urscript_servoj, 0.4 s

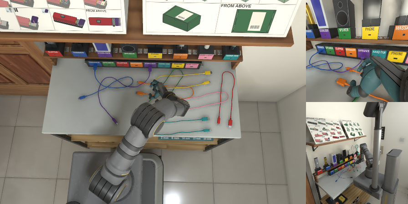R joints 33 55 -9 99 -93 -62 92, 482 -120 44, 5 73 -68, 100 -7 0, 18, tips 14 18 91, 14 60 92, 6 37 63. Torso joints 578. Base. Camera 90 -152 1145, 29 1 -96, 3 -100 0
servoj([0.5702, 0.9530, -0.1501, 1.7284, -1.6209, -1.0781, 1.6134])
rq_move(199)
set_thumb([0.014, 0.018, 0.091])
set_index([0.014, 0.060, 0.092])
set_middle([0.006, 0.037, 0.063])
set_torso([0.578])
set_base([0.000, 0.000, 0.0000])

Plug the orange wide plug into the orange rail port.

servoj([0.5731, 0.9684, -0.1483, 1.7225, -1.6163, -1.0774, 1.6049])
set_thumb([0.015, 0.018, 0.090])
set_middle([0.006, 0.037, 0.062])
set_base([0.000, 0.000, 0.0001])
